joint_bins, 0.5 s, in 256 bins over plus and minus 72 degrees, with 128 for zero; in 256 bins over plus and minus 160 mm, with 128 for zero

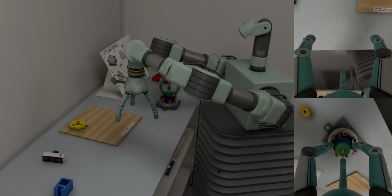R joints 110 -8 99 132 54 86 -42, 278 -438 82, -1 0 -100, 24 97 0, 56, tips 0 -36 146, 31 18 147, -31 18 147. L joints 116 17 -99 75 -105 117 -72, 540 74 231, 0 0 -100, 0 -100 0, 142, tips 0 82 147, 71 -41 147, -71 -41 147. Torso joints 304. Base. Camera 721 1244 842, -17 -89 -42, -98 17 3

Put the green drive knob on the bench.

128 128 129 128 129 128 128 96 128 130 128 126 127 128 130 127 128 128 128 128 128 128 128 128 255 128 128 128 128 128 128 128 128 128 128 128 128 128
